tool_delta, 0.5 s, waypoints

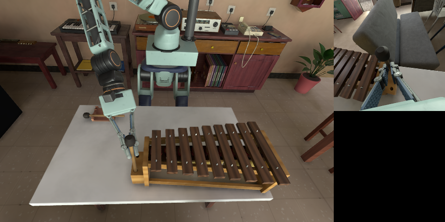R -86 441 262, 30 68 -66, -91 0 -42, 10. Base. Camera 1376, 4 71 71, 100 -5 0

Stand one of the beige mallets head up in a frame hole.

R491500508500500500490 B500500500
